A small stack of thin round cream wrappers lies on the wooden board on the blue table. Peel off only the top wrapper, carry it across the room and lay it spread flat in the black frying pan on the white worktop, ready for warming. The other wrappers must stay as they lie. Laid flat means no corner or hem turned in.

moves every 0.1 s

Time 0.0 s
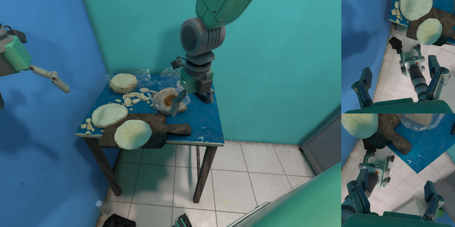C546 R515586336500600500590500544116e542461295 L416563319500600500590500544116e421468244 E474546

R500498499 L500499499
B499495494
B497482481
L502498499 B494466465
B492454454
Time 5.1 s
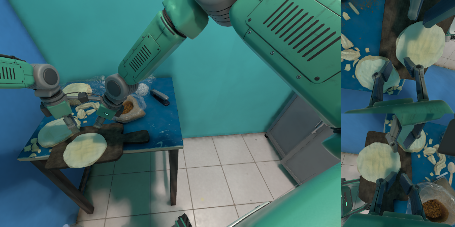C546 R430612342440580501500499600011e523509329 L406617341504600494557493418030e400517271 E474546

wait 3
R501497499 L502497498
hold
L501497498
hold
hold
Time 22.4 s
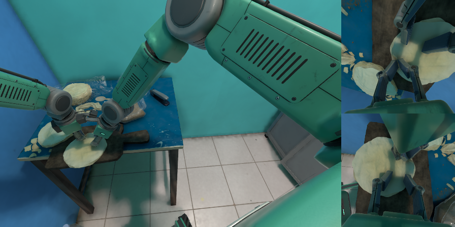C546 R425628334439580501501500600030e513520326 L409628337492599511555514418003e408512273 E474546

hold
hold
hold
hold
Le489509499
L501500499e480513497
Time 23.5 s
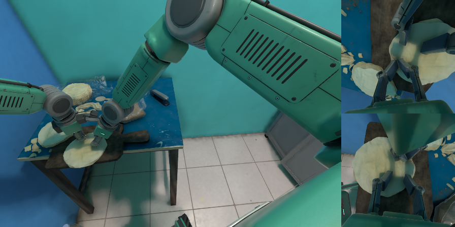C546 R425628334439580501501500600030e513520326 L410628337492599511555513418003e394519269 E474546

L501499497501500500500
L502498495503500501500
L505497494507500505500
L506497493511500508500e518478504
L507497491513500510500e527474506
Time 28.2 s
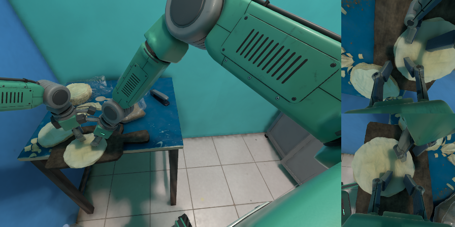C546 R425628334439580501501500600030e513520326 L408628339498600502555503417030e391526269 E474546

L502500497495500497480
L502499497
L503499497499500500474
L503499496
L502499496501500500500
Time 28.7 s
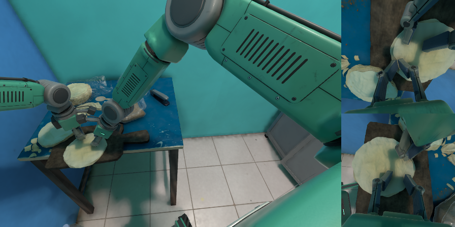C546 R425628334439580501501500600030e513520326 L409628338500600499556499417003e391528269 E474546

L501499497
hold
hold
L502499498506500505500
L504498496512500509500e505480499
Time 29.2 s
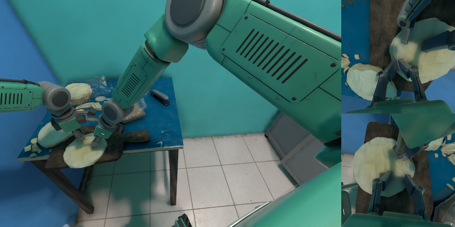C546 R425628334440580501501500600030e513520326 L409628337496600505555507417003e391525269 E474546

L506496493515500510500e511472500
L506497492515500510500e522469503
L507497491516500511500e537466507
L508497489516500511500e549469510
L509497486515499511500e544478508
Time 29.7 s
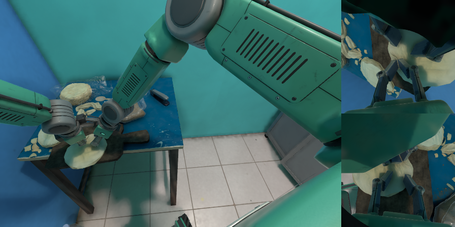C546 R425628334439580501501500600030e513520326 L412627333478592532551539423003e406508271 E474546

L509498485514499510500e522493505
L510499486512500508500e504502502
L509499488510500505500e498506502
L506499492506500503500e498505501
hold
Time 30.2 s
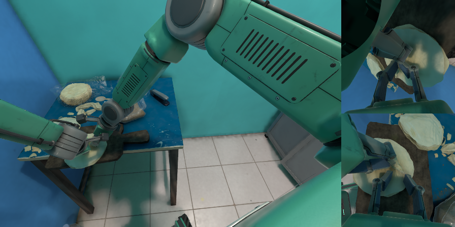C546 R425628334439580501501500600030e512520326 L416627327468582547546557431003e411506272 E474546

hold
L500498500
hold
hold
R501494499500500499490
R499487500500501499490
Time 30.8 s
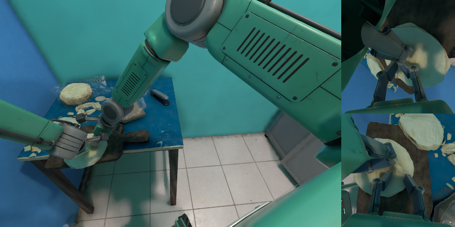C546 R425626334440580501501500600030e513519326 L416627327468583547546556431003e411506271 E474546

R489482505500501499490
R478484508
R468492509
R466502506500500501492
R478510502
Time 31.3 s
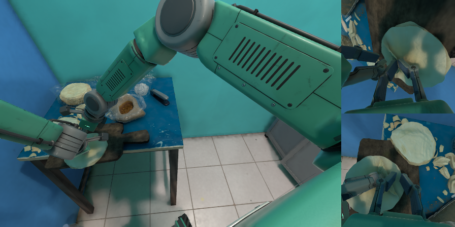C546 R412623338440580501502500600012e508523323 L416627327468583547546556431003e411506271 E474546

R491514499
R500513498
R502511498
R502507498
hold
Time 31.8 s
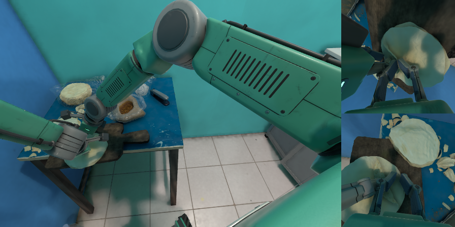C546 R411628338440580501502500600012e507529323 L416627327468583547546556431003e411506272 E474546

hold
hold
L506496493
L511495485
R502503498 L515494478
L516494476
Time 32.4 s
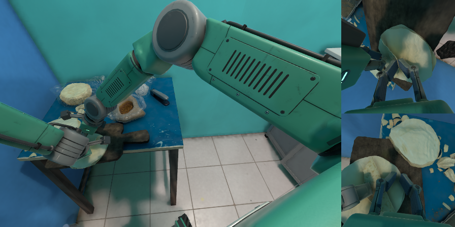C546 R411628338440580501502500600011e506529323 L420626322468582547546557431003e412504271 E474546

L517493475500500499500
L517492475499499498500
L517490474497499498500
L519488473495500497500
L519485473493500496500
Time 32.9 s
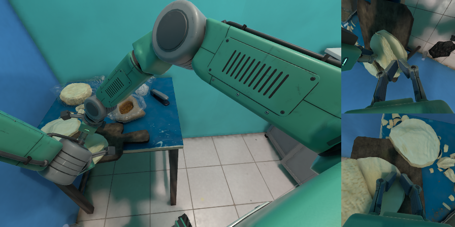C546 R411628338440580501502500600011e506529323 L429621308471585544548553430003e413498269 E474546

L519483473491500494500
L518479474489500493500
L517475474488500492500
L515470476487500491500
L514467479486500491500e490472474
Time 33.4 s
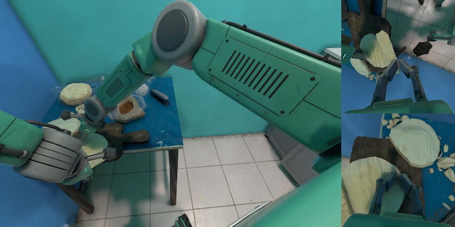C546 R410628338440580501502500600011e506529323 L437610295482595527553532422003e415483259 E474546

L512463485487500491500e473481474
L509460489488500491500e459491474
L505456493488500492500e453499474
L503455496489500493500e456504476
L502461497491500494500
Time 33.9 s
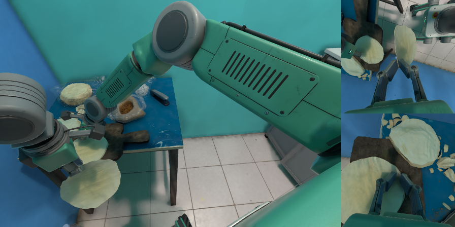C546 R411628339440580501502500600011e506530323 L441590290495600507556508417003e398477245 E474546

L502470498493500495500
L501482499
hold
hold
hold
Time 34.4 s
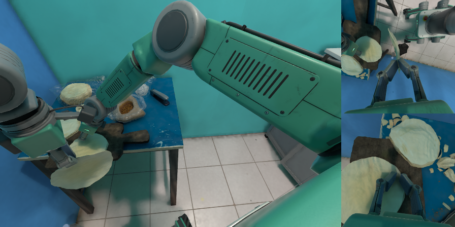C546 R411628339440580501502500600011e506529323 L442581289500600501556501417003e392477241 E474546

hold
hold
L501499501
hold
hold
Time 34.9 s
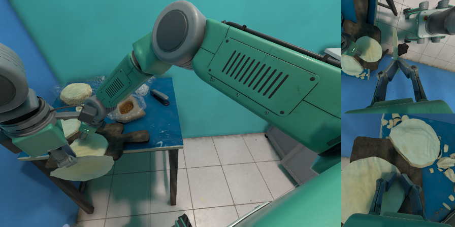C546 R411628339440580501502500600011e506529323 L442582289500600501556501417003e393478241 E474546

L501499500
hold
hold
hold
hold
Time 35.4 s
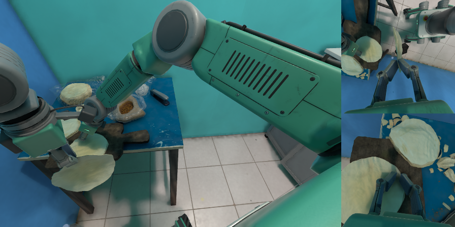C546 R411628339440580501502500600011e506529323 L442582289500600501556501417003e393478241 E474546

hold
hold
hold
hold
hold
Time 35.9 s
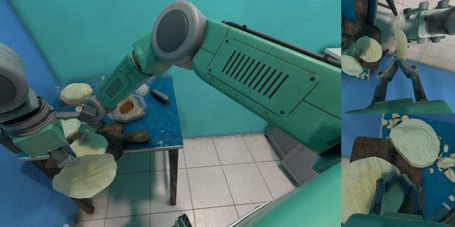C546 R411628339440580501502500600011e506529323 L442582289500600501556501417003e393478241 E474546

hold
hold
hold
hold
hold
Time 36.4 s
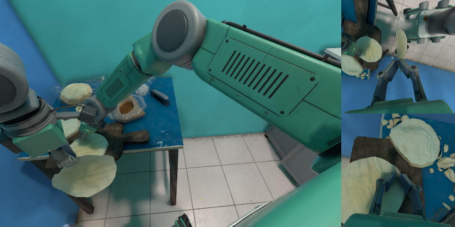C546 R411628339440580501502500600011e506529323 L442582289500600501556501417003e393478241 E474546

hold
hold
hold
hold
hold
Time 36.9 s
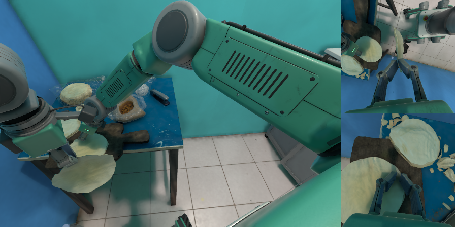C546 R411628339440580501502500600011e506529323 L442582289500600501556501417003e393478241 E474546

hold
hold
hold
hold
hold
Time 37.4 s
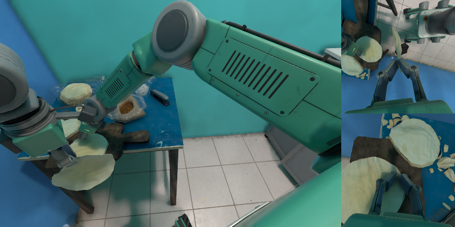C546 R411628339440580501502500600011e506529323 L442582289500600501556501417003e393478241 E474546

hold
hold
hold
hold
hold
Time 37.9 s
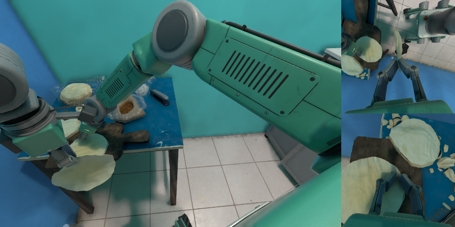C546 R411628339440580501502500600011e506529323 L442582289500600501556501417003e393478241 E474546

hold
hold
hold
hold
hold
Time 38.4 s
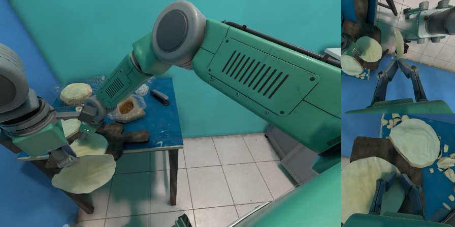C546 R411628339440580501502500600011e506529323 L442582289500600501556501417003e393478241 E474546

hold
hold
hold
hold
hold
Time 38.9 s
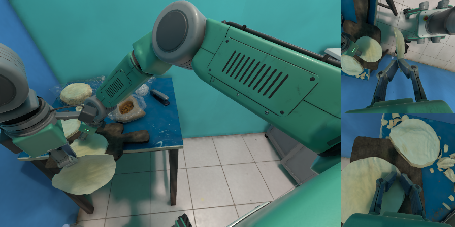C546 R411628339440580501502500600011e506529323 L442582289500600501556501417003e393478241 E474546

hold
hold
hold
hold
hold
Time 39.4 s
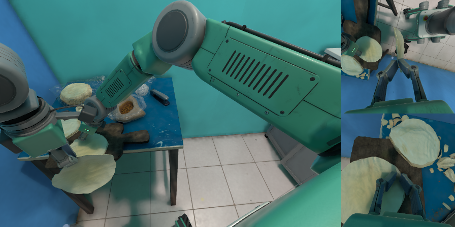C546 R411628339440580501502500600011e506529323 L442582289500600501556501417003e393478241 E474546

hold
hold
hold
hold
hold
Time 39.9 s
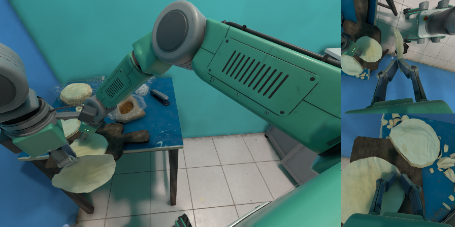C546 R411628339440580501502500600011e506529323 L442582289500600501556501417003e393478241 E474546

hold
hold
R503494499
R505483500
R507470502
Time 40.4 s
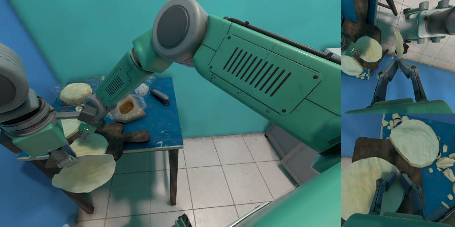C546 R411626338440580501502500600012e507527323 L442582289500600501556501417003e393478241 E474546

R511463503
R520460504
R528459505
R533459506
R536459506
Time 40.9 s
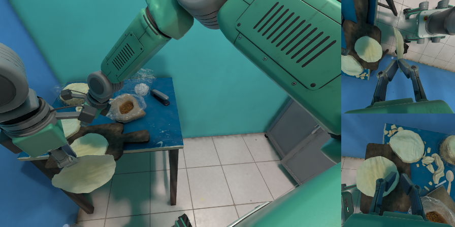C546 R422606341440580502502500600012e518507325 L442582289500600501556501417003e393477241 E474546

R537459505
R536459505
R536460505
R536460506
R534462505
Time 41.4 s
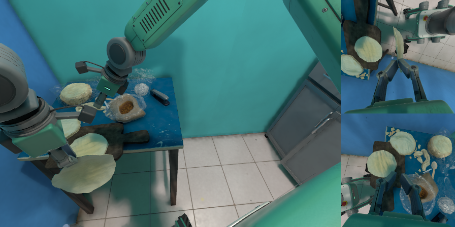C546 R440586344440580502502500600012e538490326 L442582289500600501556501417003e393477241 E474546

R531466505
R524474503
R516481502
R508490500
hold
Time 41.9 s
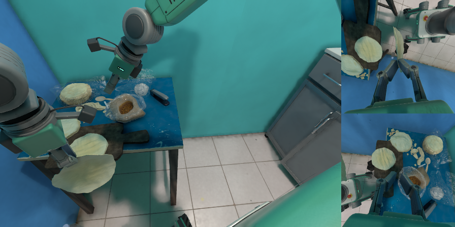C546 R451574346440580501502500600012e551483324 L442582289500600501556501417003e392478241 E474546

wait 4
R500499499
hold
hold
hold
R500497499 L500498499
R500494499e499499503 L500494499e498499502
R500489499e499493503 L500489499e498493503
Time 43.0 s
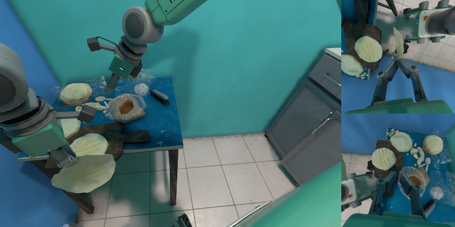C546 R451574346440580501502500600012e551483324 L442581289500600501556501417003e392478241 E474546

R500484499e498487503 L501484499e499487503
R501479499e498483502 L501480499e499483502
R501475499e500480501 L500475499e499480500
R500470499e501479500 L500471499e498478498
R500473498e500480501 L500473499e498480500
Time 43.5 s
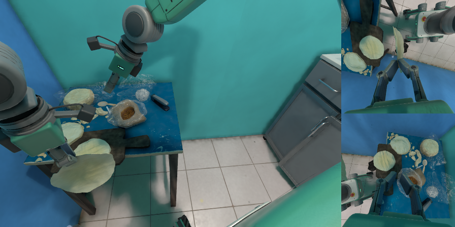C546 R451573346440580501502500600012e551483324 L442580289500600501556501417003e392477240 E474546

R500476499e499481502 L501476499e499481502
R500479499e498482503 L501478499e499481503
R500478500e498482503 L501478499e499480502
R501476499e499481502 L500477499e499480502
R501476498e499481502 L500476499e499480501
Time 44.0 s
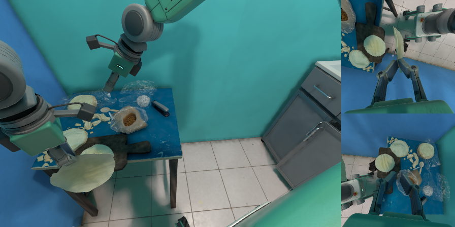C546 R451573346440580501502500600012e551483324 L442580289500600501556501417003e392477240 E474546

R500477498e499481502 L500477499e499481502
R500477499e498481502 L501477499e499481502
R500476499e499481502 L500477499e499481502
R501477499e499482502 L500478499e499481502
R501478499e499482502 L500478498e499481502
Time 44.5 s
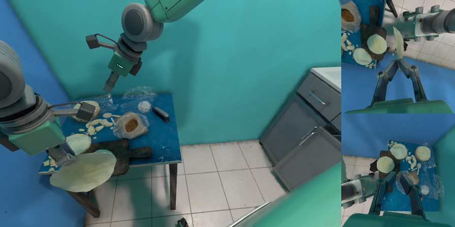C546 R451572346440580501502500600012e552482324 L442580289500600501556501417003e392477240 E474546

R500478499e498482502 L501478498e500481502
R500477499e499482502 L501477499e499481502
R500478499e499482503 L500478499e499481503
R501477499e499481503 L500478499e499480503
R500477499e498481502 L500477499e499480503
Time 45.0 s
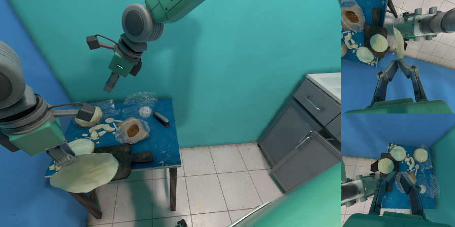C546 R451573346440580501502500600012e551483324 L442580289500600501556501417003e392477240 E474546

R500476498e499481502 L501476499e499480502
R500476498e499481502 L501476499e499480502
R501479499e498482503 L500479499e500481503
R501484499e497484504 L500484499e500483505
R501490499e497491504 L500490498e499490505
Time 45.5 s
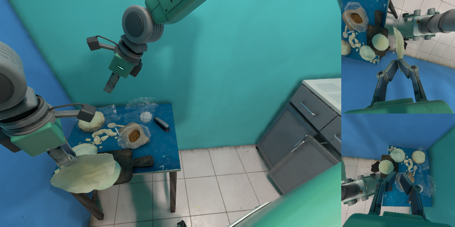C546 R451574346440580501502500600012e551483324 L442581289500600501556501417003e392478241 E474546

R500495499 L500495498e499497503
hold
R500497498
hold
L501498499
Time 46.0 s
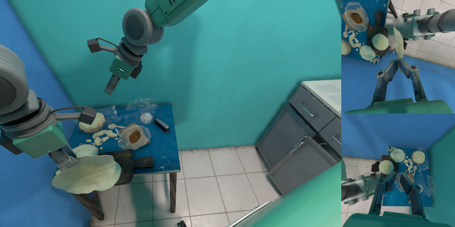C546 R451574346440580501502500600012e551483324 L442582289500600501556501417003e392478241 E474546

hold
hold
B498498496
B495494489
B491489482
